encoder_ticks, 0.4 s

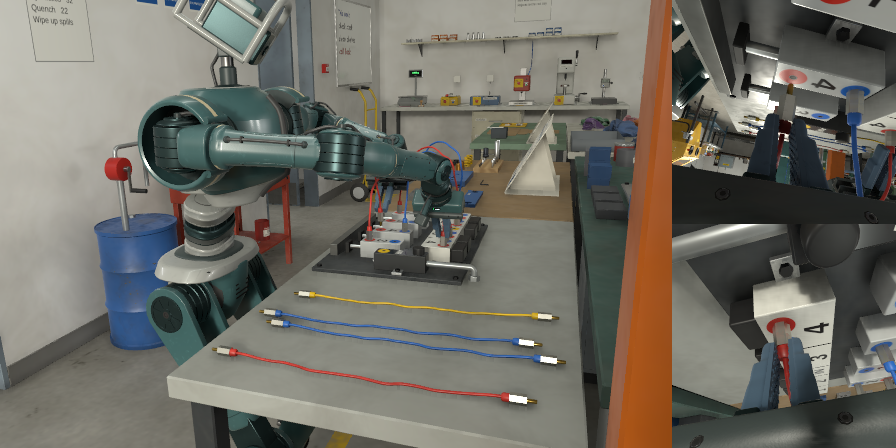R joints 88 -2 -103 70 -74 45 156, 472 188 88, 1 56 -83, -100 1 -1, 10. L joints 99 102 -116 119 -50 67 91, 285 309 111, 0 -74 -67, 100 0 0, 11. Torso joints 419. Base. Camera 704 -1136 469, -34 90 -26, 94 35 -3
3046,2030,876,2847,1202,2557,3819,10,3171,3213,729,3401,1477,2809,3087,11,419,0,0,2048

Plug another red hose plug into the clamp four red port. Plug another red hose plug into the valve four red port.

3044,2031,875,2849,1201,2555,3820,28,3163,3207,722,3408,1463,2786,3087,0,419,0,0,2048
